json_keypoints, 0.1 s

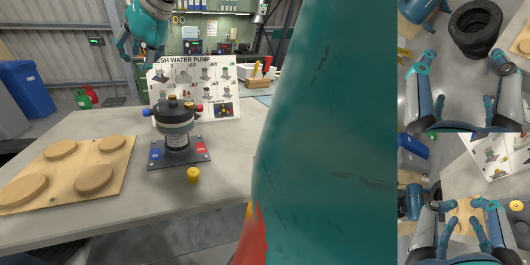R 456 -319 284, 71 -6 -71, -65 35 -68, 35, tips 0 -24 123, 25 0 123, 0 24 123, -25 0 123. L 450 314 284, 71 5 -71, 37 -88 30, 122, tips 0 68 123, 68 0 123, 0 -67 124, -68 0 123. Base. Head -58 35. Camera 123 -75 324, 43 -70 -57, -85 -53 0
{"right": {"points": [370.9, -311.8, 369.2, 473.3, -329.0, 303.0, 437.8, -309.8, 265.8], "thumb": [0.0, -24.1, 122.6], "index": [24.8, 0.0, 123.1], "middle": [0.0, 24.1, 122.6], "ring": [-24.6, 0.0, 122.7]}, "left": {"points": [365.2, 307.3, 368.7, 476.2, 251.0, 305.5, 423.6, 376.1, 262.3], "thumb": [0.0, 68.4, 123.4], "index": [67.9, 0.0, 123.5], "middle": [0.0, -67.4, 123.7], "ring": [-68.1, 0.0, 123.3]}, "base": [0.0, 0.0, 0.000], "head": [-1.013, 0.609]}

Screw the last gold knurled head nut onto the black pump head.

{"right": {"points": [371.7, -311.8, 369.1, 473.8, -329.2, 302.6, 438.4, -309.9, 265.6], "thumb": [0.0, -23.4, 122.7], "index": [24.9, 0.0, 123.1], "middle": [0.0, 23.4, 122.7], "ring": [-24.9, 0.0, 122.8]}, "left": {"points": [365.9, 307.2, 368.6, 476.9, 250.7, 305.4, 424.2, 376.2, 262.1], "thumb": [0.0, 68.4, 123.8], "index": [68.1, 0.0, 123.4], "middle": [0.0, -66.8, 123.5], "ring": [-67.4, 0.0, 123.7]}, "base": [0.0, 0.3, -0.006], "head": [-1.011, 0.610]}
